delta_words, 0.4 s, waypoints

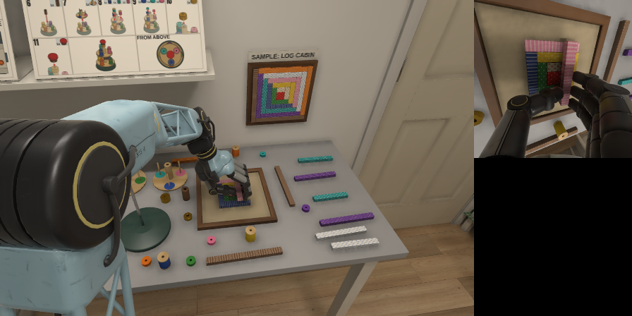R -16 637 609, 36 93 5, 92 -36 12, 11, tips 0 7 166, 30 42 179, 0 42 179, -30 42 179. Camera 679, 0 63 78, 100 -1 0

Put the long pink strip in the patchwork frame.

R down 3 tipaway 0 close 11t500503499i500496500m500496500r500497500
